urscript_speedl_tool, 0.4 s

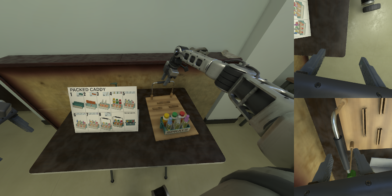R 119 359 586, -31 94 16, 16 22 -96, 45. L -392 285 130, 0 100 0, -12 0 -99, 75. Base. Head -19 41. Camera 526, 0 66 75, 100 0 0

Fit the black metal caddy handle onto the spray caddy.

speedl(in_tool([-0.002, 0.002, 0.021, 0.00, 0.00, 0.00]), a=5) # right
rq_move(150) # right
speedl(in_tool([0.000, 0.000, 0.000, 0.00, 0.00, 0.00]), a=5) # left
rq_move(80) # left
set_base([0.000, 0.000, 0.000])
set_head([0.00, 0.00])
